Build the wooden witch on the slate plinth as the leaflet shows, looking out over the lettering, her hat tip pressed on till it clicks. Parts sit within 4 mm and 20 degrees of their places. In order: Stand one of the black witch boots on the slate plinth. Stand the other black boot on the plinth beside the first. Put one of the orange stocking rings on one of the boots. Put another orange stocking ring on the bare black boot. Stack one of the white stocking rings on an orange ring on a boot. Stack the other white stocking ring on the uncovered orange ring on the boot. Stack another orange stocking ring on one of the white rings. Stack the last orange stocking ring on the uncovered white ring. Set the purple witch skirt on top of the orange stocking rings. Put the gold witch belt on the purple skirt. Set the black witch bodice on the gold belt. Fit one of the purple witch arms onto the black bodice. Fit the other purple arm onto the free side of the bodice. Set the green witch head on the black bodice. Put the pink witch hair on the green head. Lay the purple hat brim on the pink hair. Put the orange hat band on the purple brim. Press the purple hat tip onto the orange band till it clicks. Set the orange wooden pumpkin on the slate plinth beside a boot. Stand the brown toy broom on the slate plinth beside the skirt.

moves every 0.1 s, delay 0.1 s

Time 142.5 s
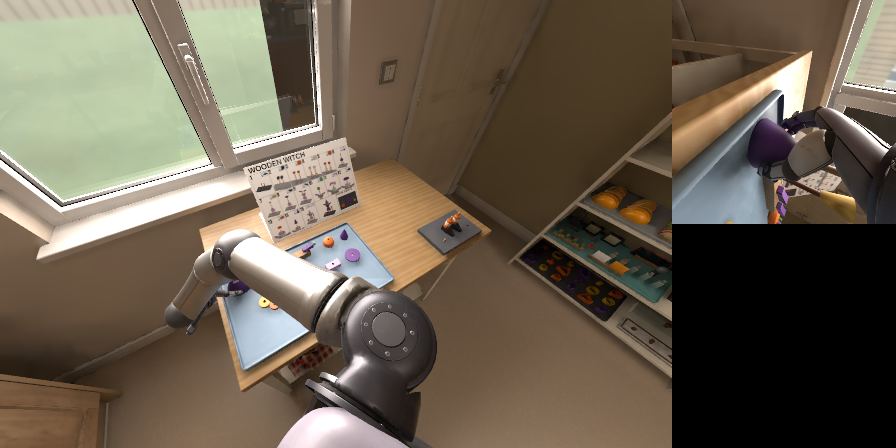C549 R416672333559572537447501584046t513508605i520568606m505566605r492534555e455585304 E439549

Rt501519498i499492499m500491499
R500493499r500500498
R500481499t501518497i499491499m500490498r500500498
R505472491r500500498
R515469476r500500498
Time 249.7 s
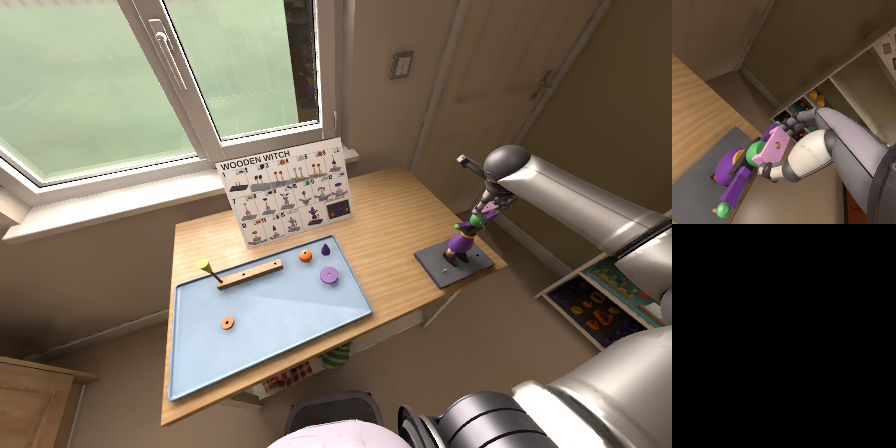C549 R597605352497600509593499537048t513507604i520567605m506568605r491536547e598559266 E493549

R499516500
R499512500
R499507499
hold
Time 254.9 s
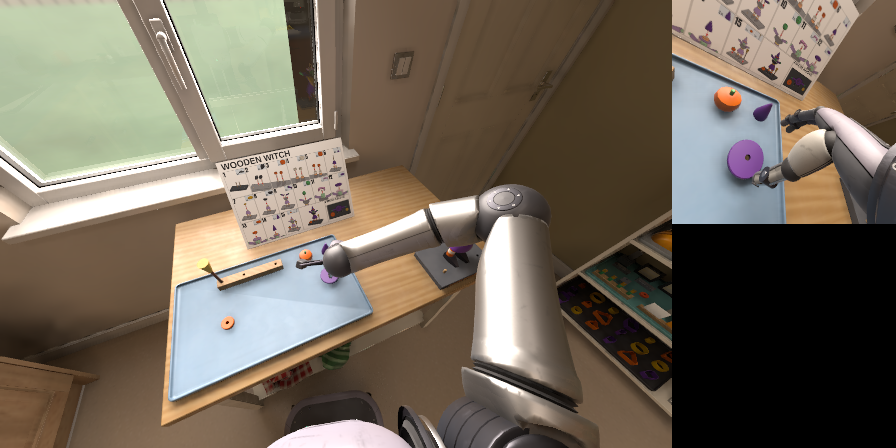C549 R494647336489599503514498599072t513497605i520582605m506581605r492534555e557561304 E493549

R494516498500498500500
hold
hold
hold
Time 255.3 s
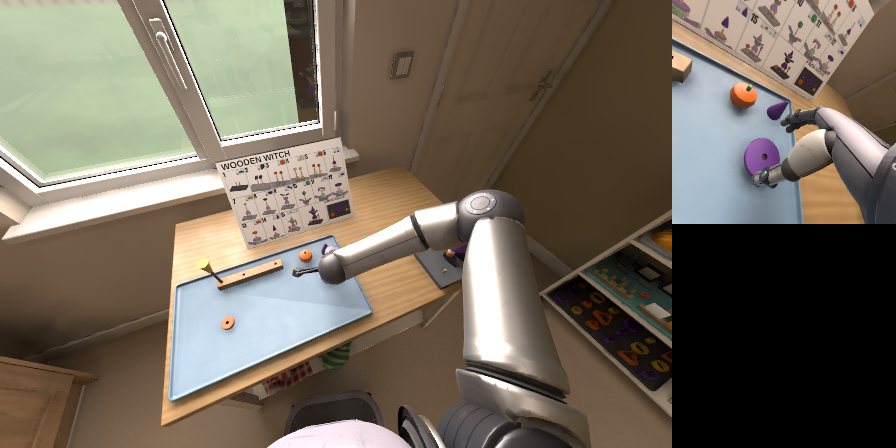C549 R492651336489599503513499599072t513497605i520582605m506581605r492534555e555563305 E493549

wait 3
R501508496499500499500
R502516494
R502521494
R501519496
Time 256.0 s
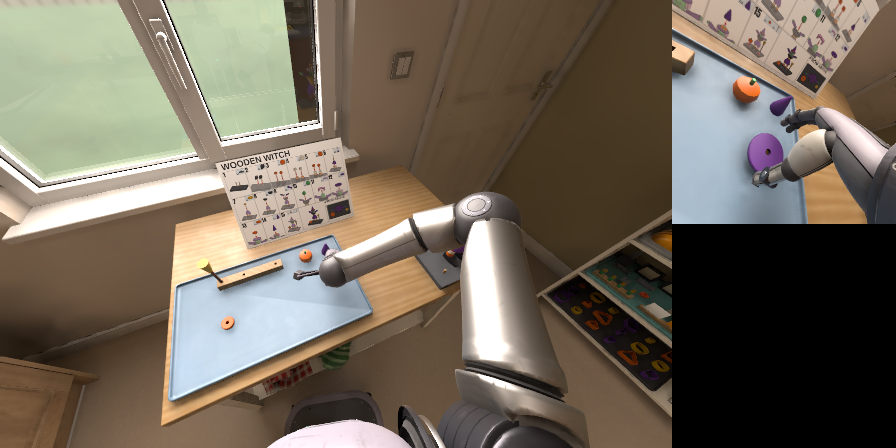C549 R493655335490599502513499599072t513497605i520582605m506581605r492534555e554566305 E493549

R500513498
hold
hold
hold
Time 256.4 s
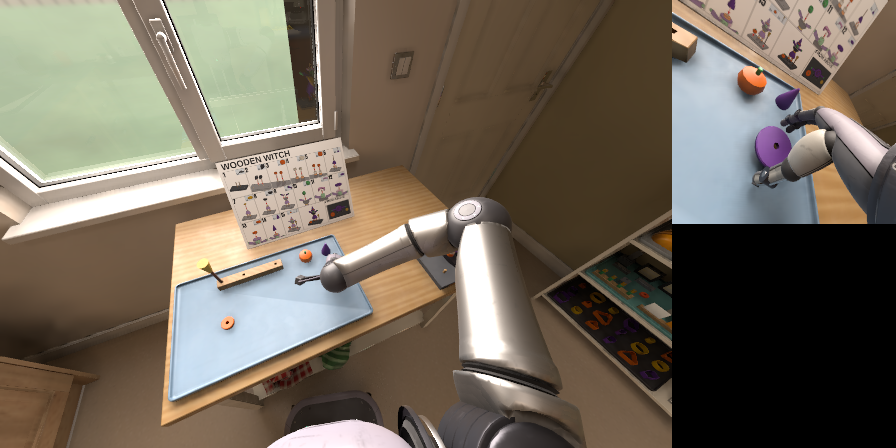C549 R493659334490599502513499599072t513497605i520582605m506581605r492534555e553568306 E493549

hold
Rt500505500i500495500m499495500
hold
Rt500504500i500495500m500495500
Rt500504500i500495500m500495500
Rt500504500i500495500m500495500
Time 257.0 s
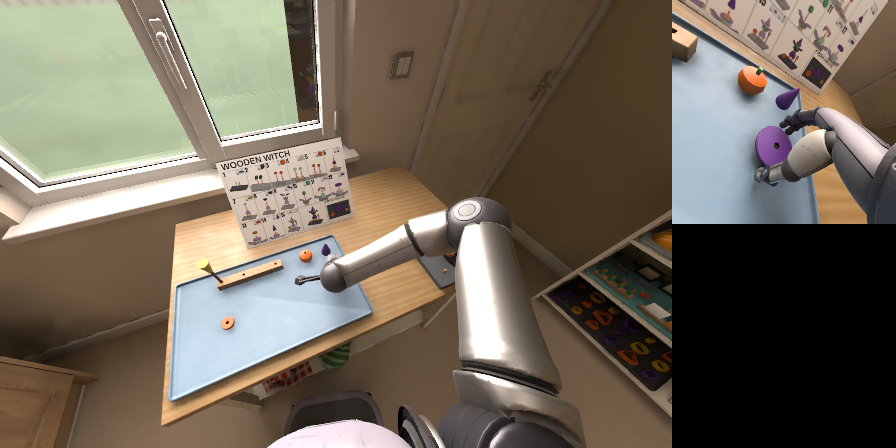C549 R493658334490599502513499599062t513502605i520576605m505576605r492534555e553568306 E493549

Rt500504500i500495500m500495500
Rt500504500i500495500m500495500
Rt500499500i500495500m500495500
Rt500502500i500499500m500499500
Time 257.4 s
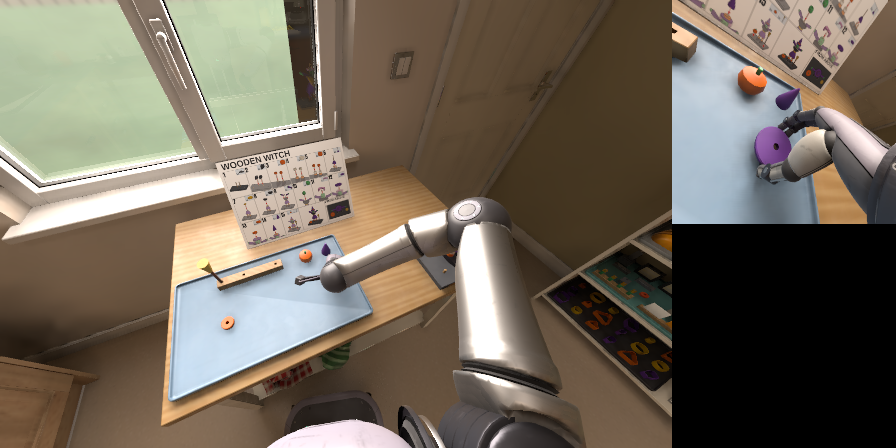C549 R493658334490599502513499599054t513504605i520570605m505570605r492534555e553568306 E493549

Rt500508500i499498500m500499499r500500499
Rt500512500m500498499r500500497
Rt500510500i500497500
R500493499i500495500m500495500
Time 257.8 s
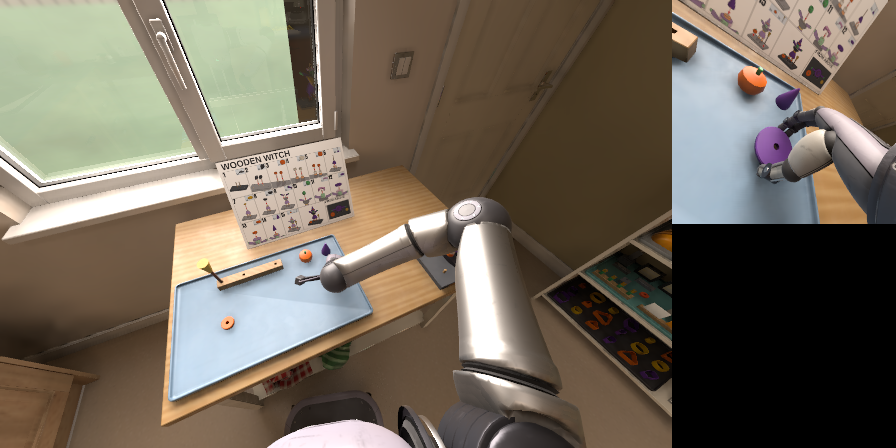C549 R493658334490599502513499599053t513506605i520571605m505571605r492534553e553568306 E493549

R500482499r500500498
R506468501500498500500r500500498
R517456504500496500500
R531451507500493500500t501509500r500500498e543469476
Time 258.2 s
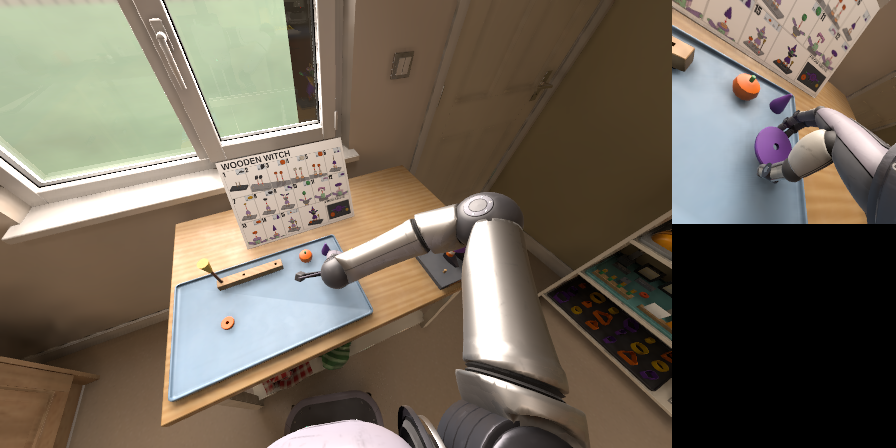C549 R495650335490599502511499599052t512506605i520570605m505570605r492534551e558562303 E493549

R544452510500491500500e556471466
R552456512500489500500e559477459
R555459512499488500500r500501498e558482453
R557461512500488500500
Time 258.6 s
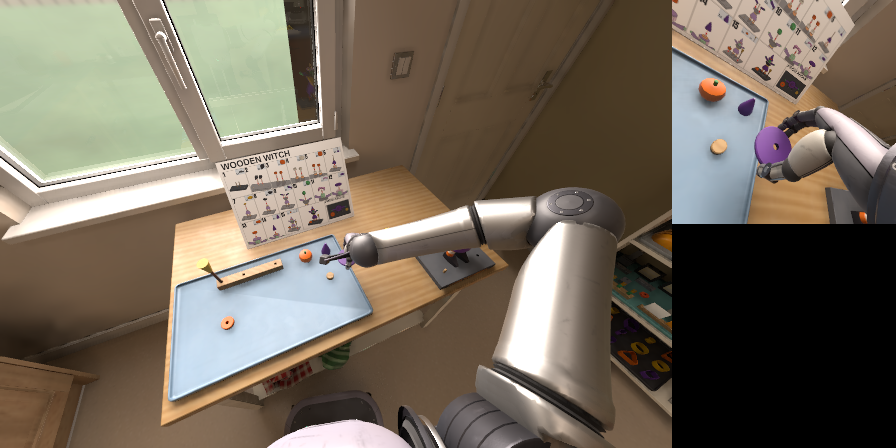C549 R511635339490599500499500600052t513506605i520570605m505570605r492534549e577552291 E493549

R558462511500488500500
R559463511500488500500
R559464511500487500500r500501499
R559465511500487500500e534518455
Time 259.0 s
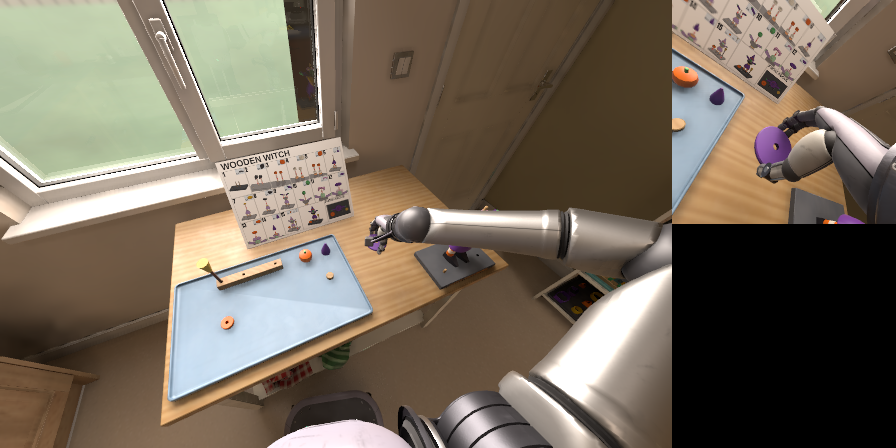C549 R531622343489599499486500599052t513506605i520570605m505570605r492535547e592552273 E493549

R559466511500486499500e529526461
R560467511500486499500
R561469511500486500500
R561469512500486500500
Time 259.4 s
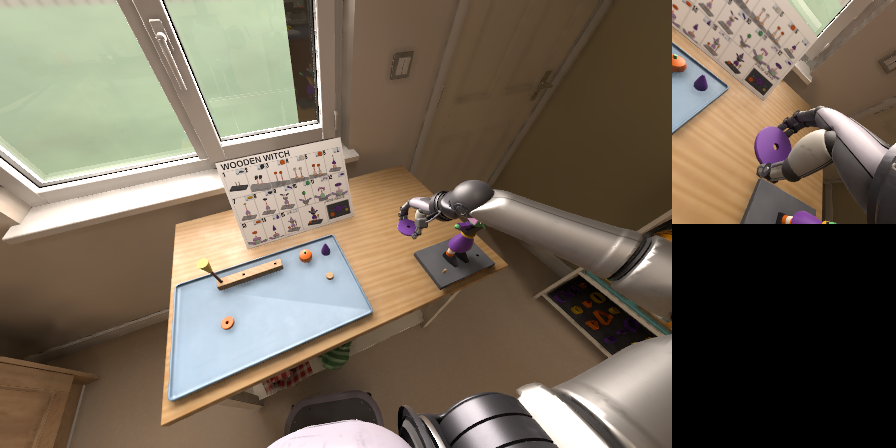C549 R552611347489599497471500596052t513506605i520570605m505570605r491536547e601561262 E493549

R562470512500486500500
R562470513501486500500
R563472513500486499500
R563474513500486499500
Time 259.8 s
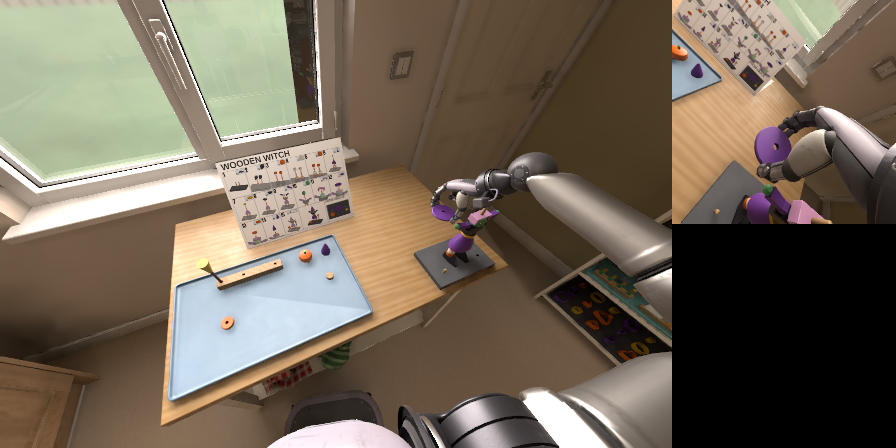C549 R574602351489599495457500590052t513506605i520570605m505570605r491536547e601562260 E493549

R564476513500486499500
R560480513501486500500
R554486512501488500500
R541495510501491500500
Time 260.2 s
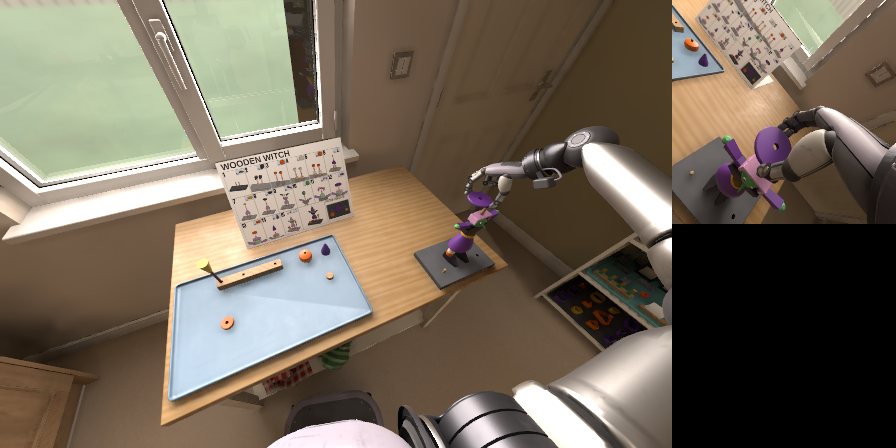C549 R594595355490599493443500582052t513506605i520570605m505570605r491536547e596557269 E493549

R525505506501494499500
R512510502
hold
hold
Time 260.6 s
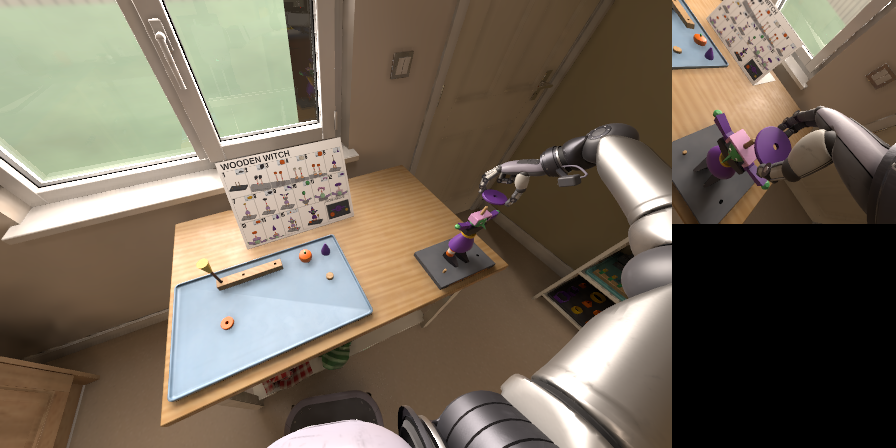C549 R601597357491599493439500579052t513506605i520570605m505570605r491536547e593558275 E493549

hold
hold
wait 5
R493500495
R488502490
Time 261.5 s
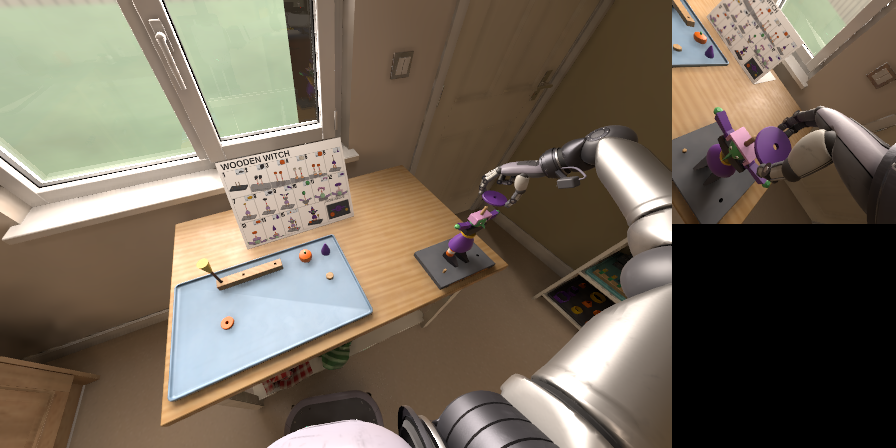C549 R601598357491599493439500579052t513506605i520570605m505570605r491536547e594558274 E493549

R485503487501500500500
R486503488
R490505492
R494507496
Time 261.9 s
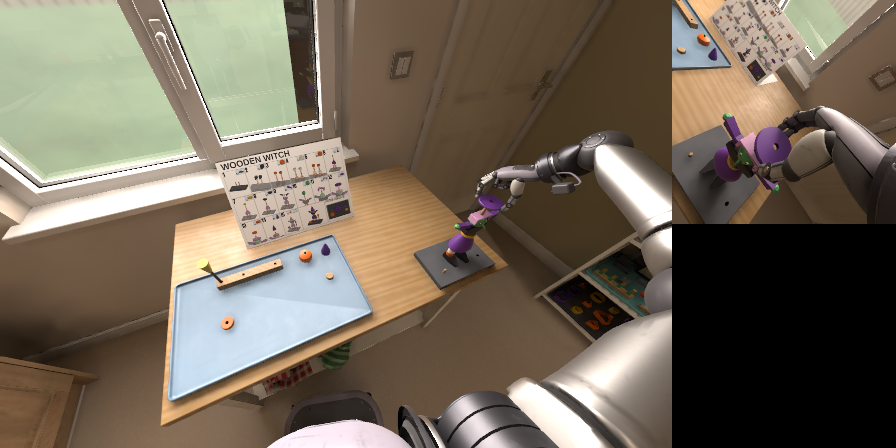C549 R597599354491599494439499579052t513506605i520570605m505570605r491536547e597559268 E493549

R498509499
R499511499
R499514499
R499516499
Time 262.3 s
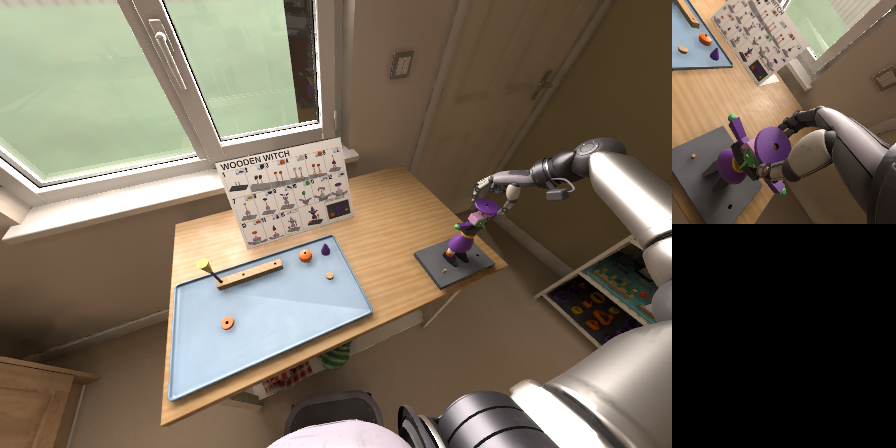C549 R596602353491599494439499579052t513506605i520570605m505570605r491536547e598560267 E493549

R499514500
R499511499
Rt499509500
R499503499
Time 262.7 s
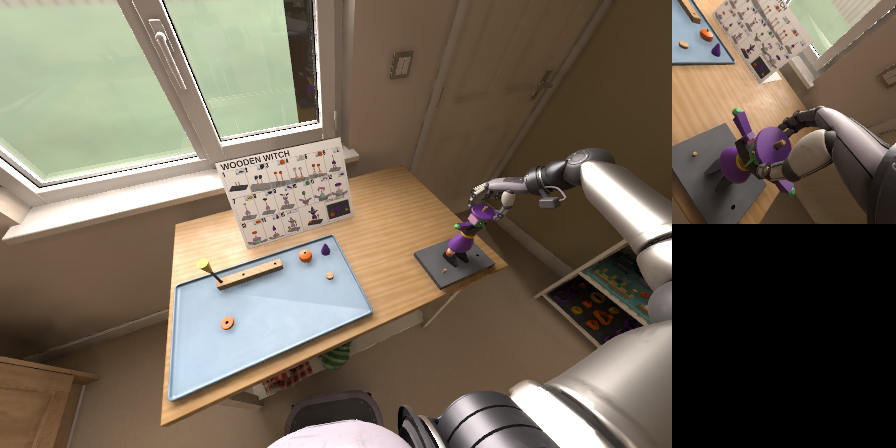C549 R596607353491599494439499579052t513506605i520570605m505570605r491536547e598561267 E493549

hold
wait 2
R499499500t500505500i500498500m500498500
R499498500t501500500i500501500m500499500
Rt500498500i500502500m500502500
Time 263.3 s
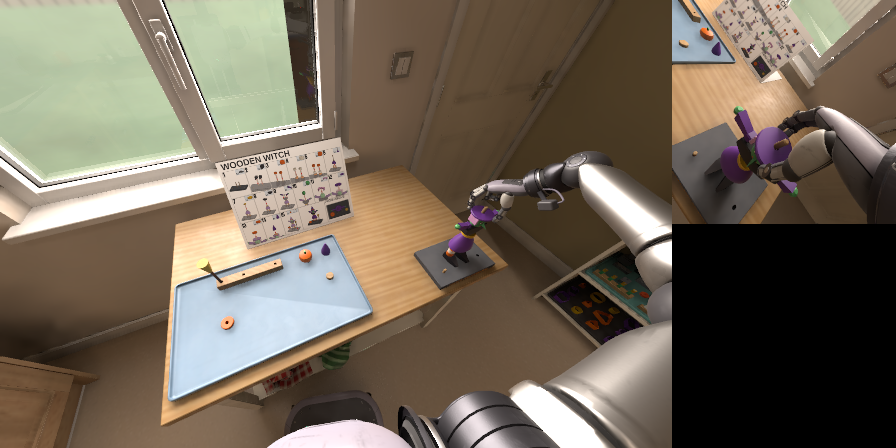C549 R596607353491599494439499579053t512505605i520570605m505571606r491536547e598561267 E493549

R500497500t500497500i500503500m500503500
R502494501t500496500i500504500m500504500
R503488503t500494500i500508500m500509500r500499502
R502479506500498500500t500496500r500498505
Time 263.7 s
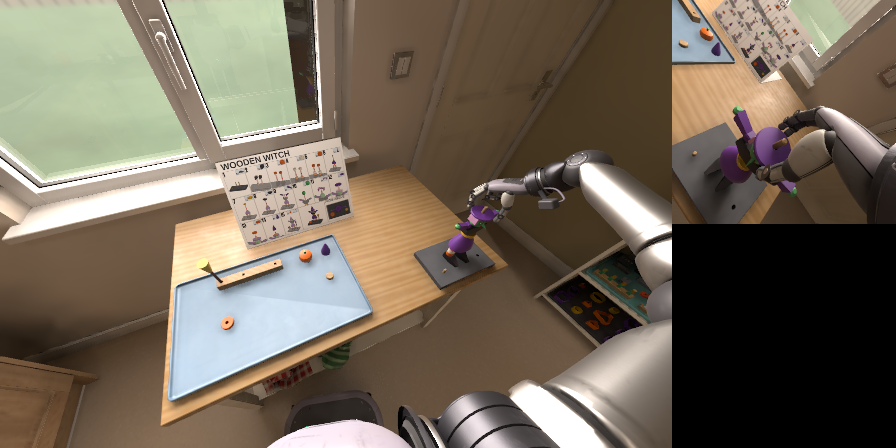C549 R597606353491599494439499579061t512501605i520575605m505574606r491536547e598561268 E493549

R497472506500496500500r500498505
R477480498500493500500r500499505e499496500
R455493489501489499500r500500504
R440505481501487499500
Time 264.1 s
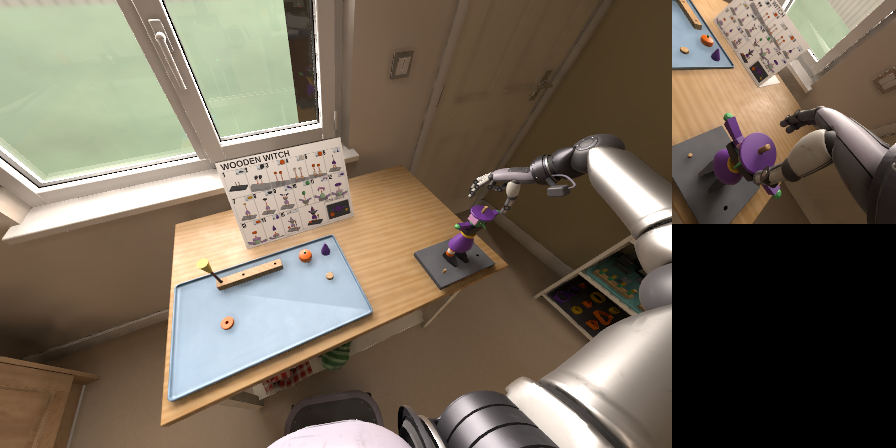C549 R594600354491599494435499576070t512498605i520580605m505581606r492534553e597559268 E493549

R434510478501486499500r500500502
R431513477500486500500
R431514477500486500500
R431515477500486500500
